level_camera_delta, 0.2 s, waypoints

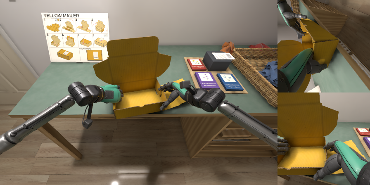R 107 440 377, -63 77 10, 8 -7 99, 96, tips 15 -11 123, 21 97 126, 4 106 125, -13 106 122, -28 102 103. L -134 465 396, -26 73 64, -97 -19 -17, 6, tips 15 -48 124, 21 -70 125, 4 -68 125, -13 -66 121, -28 -69 109. Base. Head 0 41. Camera 1318, 0 73 68, 100 0 0

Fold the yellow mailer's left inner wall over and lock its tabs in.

R495504474498506500487t499501500i493502499m503488501r500500500l500501499 L499500499501512501494t502491497i500506499m500503499l501500500 B501500500
